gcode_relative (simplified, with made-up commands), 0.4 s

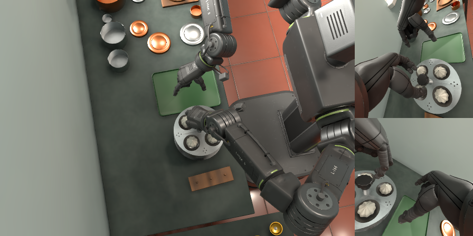R 440 -53 202, 0 26 -97, 100 0 0, 56, tips 12 -7 104, 12 86 105, 6 36 62, -9 34 55, -18 33 50. L 425 61 218, -9 11 -99, -63 77 14, 46, tips 13 -10 104, 20 -69 106, 5 -69 105, -8 -34 52, -18 -33 47. Base. Camera 561 362 1402, -5 -27 -96, -98 20 0

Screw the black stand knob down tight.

T1 G91 G1 X0.2 Y-0.7 Z-0.1 A0.0 B0.0 C0.0 S55.8
T2 G91 G1 X0.2 Y16.0 Z2.9 A-0.4 B-0.3 C18.2 S64.2
T2 M100 (thumb) 0.2 10.9 0.0
T2 M100 (index) 0.4 -10.7 0.0
T2 M100 (middle) -0.1 -10.0 0.1
T2 M100 (ring) 0.0 0.1 2.2
T2 M100 (little) 0.8 0.2 1.2
